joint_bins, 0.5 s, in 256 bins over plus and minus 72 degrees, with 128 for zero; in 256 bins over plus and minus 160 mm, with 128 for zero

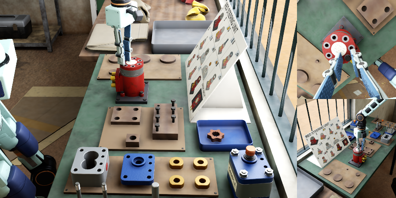R joints -22 25 -18 114 12 42 42, 462 55 969, 0 0 -100, -70 -71 0, 23. Torso joints 401. Base. Camera 314 -1095 1527, 16 83 -53, 98 -21 -2

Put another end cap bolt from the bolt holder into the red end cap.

138 130 129 118 127 137 114 42 128 128 128 128
